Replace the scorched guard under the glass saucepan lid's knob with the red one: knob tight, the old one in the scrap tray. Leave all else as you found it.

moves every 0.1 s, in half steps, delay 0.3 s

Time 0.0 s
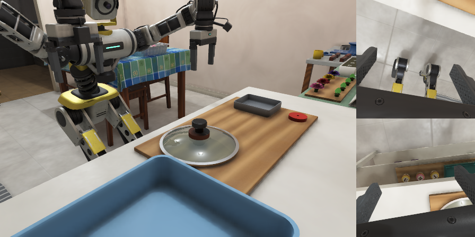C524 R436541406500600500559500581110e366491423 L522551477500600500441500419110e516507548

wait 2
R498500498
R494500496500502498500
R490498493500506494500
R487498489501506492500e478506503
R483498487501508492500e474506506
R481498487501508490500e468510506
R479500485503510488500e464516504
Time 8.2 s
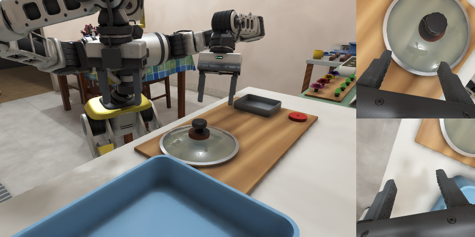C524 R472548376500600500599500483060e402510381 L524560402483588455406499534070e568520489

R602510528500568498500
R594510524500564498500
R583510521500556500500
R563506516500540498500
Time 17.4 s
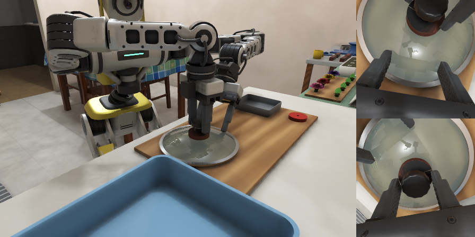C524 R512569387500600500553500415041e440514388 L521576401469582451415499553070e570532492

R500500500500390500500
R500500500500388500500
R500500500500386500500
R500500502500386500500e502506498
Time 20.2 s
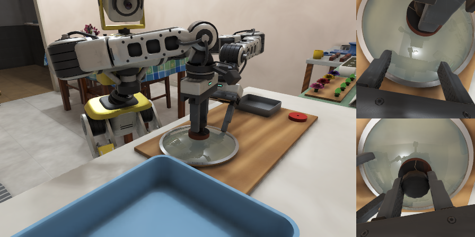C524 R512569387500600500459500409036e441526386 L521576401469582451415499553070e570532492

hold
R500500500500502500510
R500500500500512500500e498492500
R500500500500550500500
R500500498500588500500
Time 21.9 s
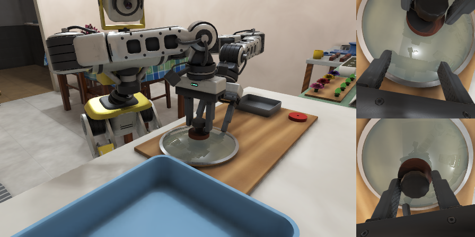C524 R512569387500600500434500575046e441522386 L521576401469582451415500553070e570532492

R500500498502612500500e500490502
R500500500500614500500
R500500500500614500500
R502500500500612500500e498492502
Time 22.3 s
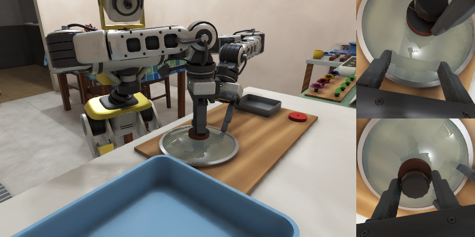C524 R512569387500600500510500599046e441520387 L521576401469582451415499553070e570532492

R500500498500614500500
R500500500500614500500e498486504
R500502500502612500500
R500500500500612500500
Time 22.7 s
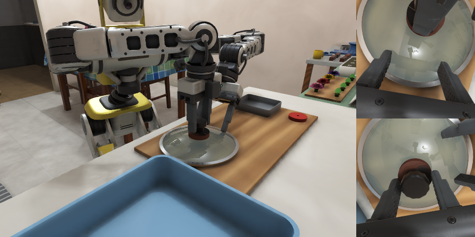C524 R513569387500600500574500567046e441519387 L521576401469582451415499553070e570532492

R500500500500614500500e502486504
R500500500500606500500
R500502498500568500500
R500502498500526500460
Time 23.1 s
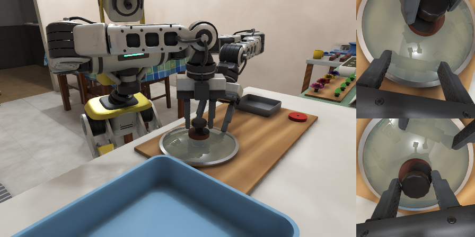C524 R512569387500600500598500481046e440516388 L521576401469582451415499553070e570532492

R502500500500502500460
R502500500500490500460
R500500500500452500500
R500500500500412500500e500506498
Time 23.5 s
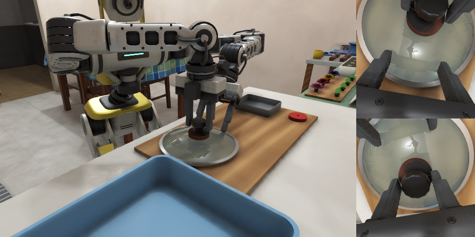C524 R512569387500600500582500443041e440515388 L521576401469582451415499553070e570532492

R500500500500390500500
R500500500500386500500
R500500500502386500500e500510496
R500500500502386500500
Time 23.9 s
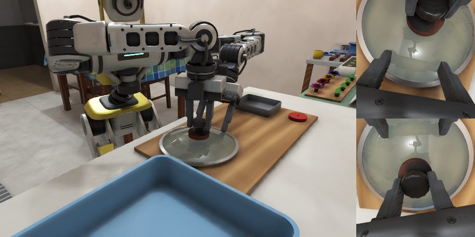C524 R512569387500600500596500473036e440516388 L521576401469582451415499553070e570532492

R500500500500386500500
R500500500500386500500e500510498
R500500500500386500500
R500500500500386500500e500502500
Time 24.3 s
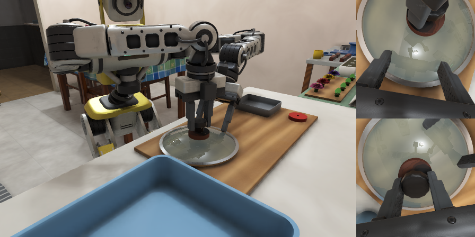C524 R512569387500600500579500562036e441519387 L521576401469582451415499553070e570532492

R500500500500386500500
R500500500500388500500
R500500500500388500500
R500500500500386500500e498506498
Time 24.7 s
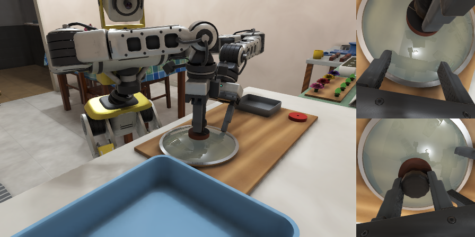C524 R513569387500600500507500600036e441521387 L521576401469581451415499553070e570532492

R500500500500386500500
R500500500500386500500
R500500500500386500500e500502500
R500500500500386500500
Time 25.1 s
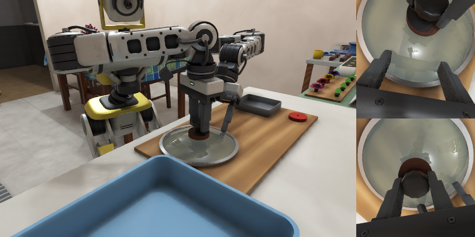C524 R513569387500600500439500579036e441522386 L521576401469582451415499553070e570532492

R500500500500386500500
R500500500500386500500
R500500500500386500500e502500500
R500500500500386500500
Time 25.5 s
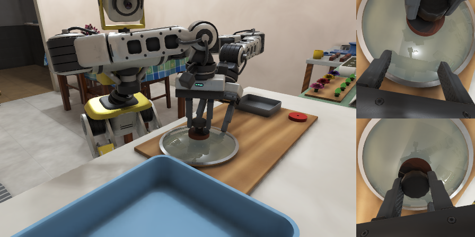C524 R512569387500600500400500508036e441523386 L521576401469582451415499553070e570532492

R500500500500386500500
R502500500500394500500
R502500500500432500500
hold
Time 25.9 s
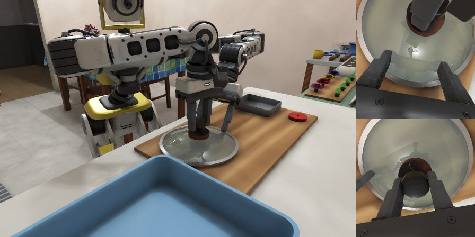C524 R512569387500600500435500424036e441525386 L521576401469582451415499553070e570532492

hold
hold
R502500500500502500510
R502500500500510500500
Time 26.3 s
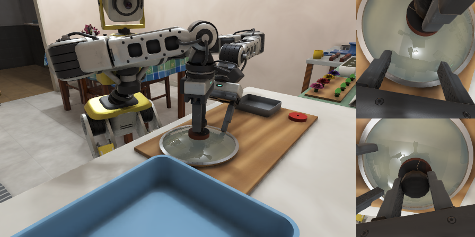C524 R512569387500600500470500405036e441526386 L521576401469582451415500553070e570532492

R500500500500550500500e496492500
R500500498500590500500
R500500498500610500500
R500502500500612500500e498494500
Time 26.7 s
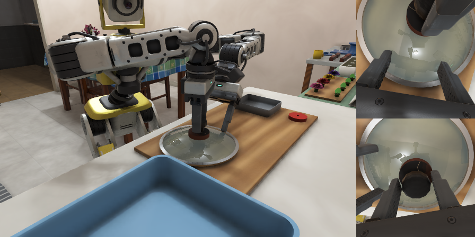C524 R513569387500600500467500406046e442526386 L521576401469582451415499553070e570532492

R498502500500612500500
R500500498500614500500
R500500498502614500500e502490502
R500500500502614500500
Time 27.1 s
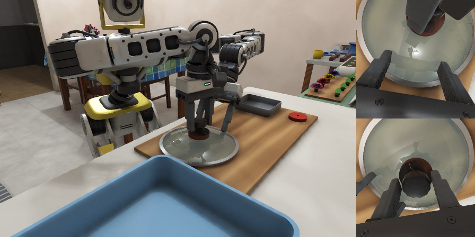C524 R513569387500600500413500452046e441524386 L521576401469582451415499553070e570532492

R500500500500614500500
R500500500500612500500
R500500500500612500500e502490502
R500500498500614500500
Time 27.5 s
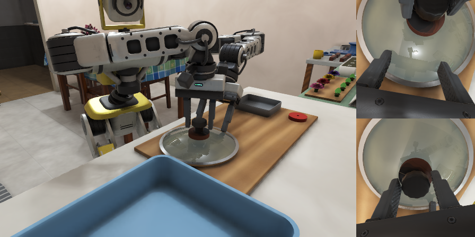C524 R512569387500600500409500542046e441523386 L521576401469582451415500553070e570532492

R502500498500614500500
R500502500502614500500e502490502
R500502500502614500500
R500500500500612500500
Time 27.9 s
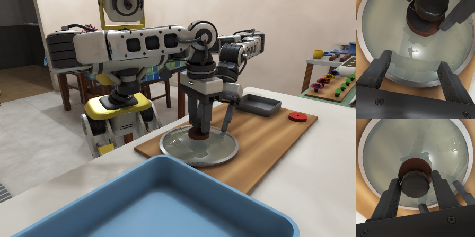C524 R512569387501600499460501592046e440521386 L521576401469581451415499553070e570532492

R500500500500612500500
R500500500500614500500e500490502
R500500500502614500500
R500500500502614500500
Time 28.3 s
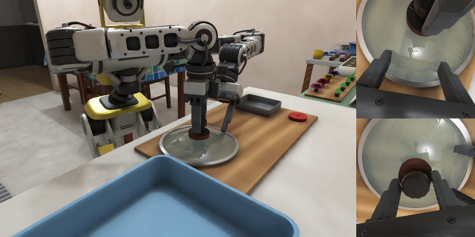C524 R512569387500600499550500587046e440520387 L521576401469582451415499553070e570532492

R500502500500614500500e500488504
R502500498500612500500
R502500500500612500500
R500500500500606500500e500488504
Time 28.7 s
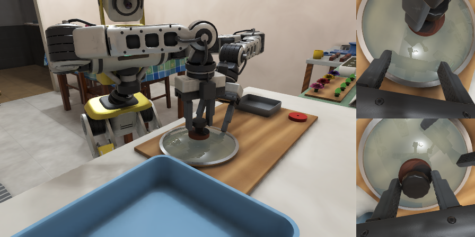C524 R512569387500600500598500521046e440518387 L521576401469582451415499553070e570532492

R500500500500568500500
R500500500500526500460
R500502498500502500460
R500502500500490500463
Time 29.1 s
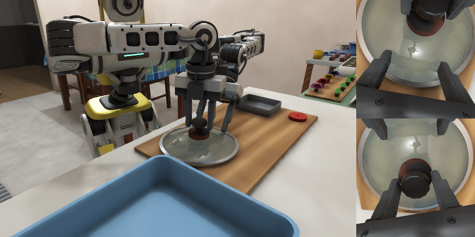C524 R512569387500600499585500447046e440515388 L521576401469582451415499553070e570532492

R500502500500452500500
R500502500500412500500e498508496
R500502500500390500500
R500502500500386500500
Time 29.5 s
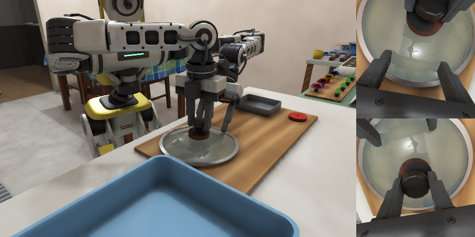C524 R512569387500600500585499448036e440516388 L521576401469582451415500553070e570532492

R500502500500386500500e500508498
R500502500500386500500
R500502500500386500500
R500502500500386500500
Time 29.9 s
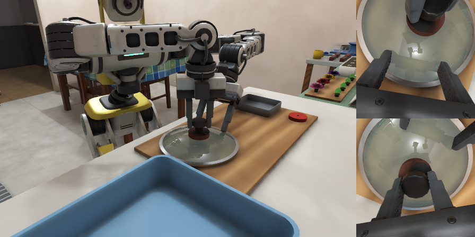C524 R512569387500600500597500524036e440518387 L521576401469582451415500553070e570532492

R500502500500386500500e502506498
R500502500500386500500
R500502500500386500500
R500502500500386500500e504504500
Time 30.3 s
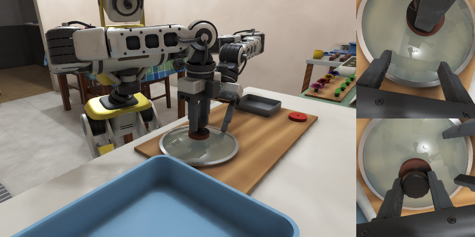C524 R512569387500600500556500583036e440520386 L521576401469582451415500553070e570532492

R502502500500386500500
R502502500500386500500
R500502500500386500500
R500502500500386500500e498506498
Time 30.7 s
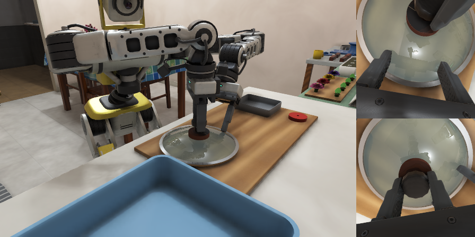C524 R512569387500600500466500594036e441521386 L521576401469582451415500553070e570532492

R500502500500386500500
R500502500500388500500
R500500500500388500500e500504500
R500500502500386500500
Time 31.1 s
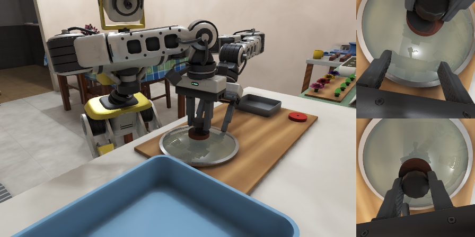C524 R512569387500600500412500548036e441523386 L521576401469582451415499553070e570532492

R500502502500386500500
R500502500500386500500e496504498
R500502500500386500500
R500502500500394500500
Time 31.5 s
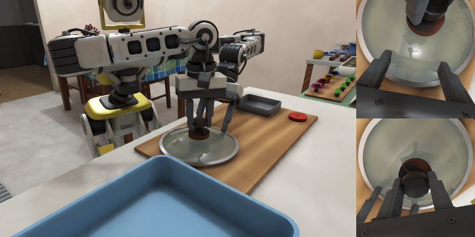C524 R512568387500600500409500458036e441525386 L521576401469582451415499553070e570532492

R500502500500432500500
R500502500500474500500
hold
hold
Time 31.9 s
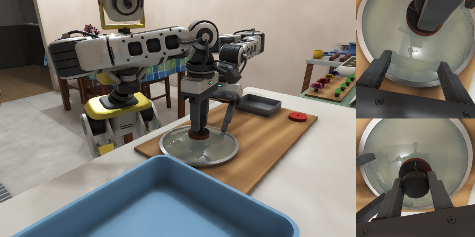C524 R513568387500600499459500409036e441525386 L521576401469582451415500553070e570532492

R500502500502502500510
R500502500502512500500
R500500500500550500500e496494500
R500498500500588500500
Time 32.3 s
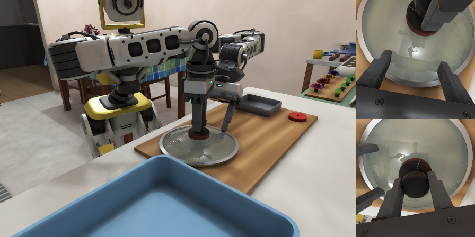C524 R513568387500600500469500405038e441526386 L521576401469582451415499553070e570532492

R500498498500608500500
R500500498500614500500e498492500
R500502500500614500500
R500500500500614500500
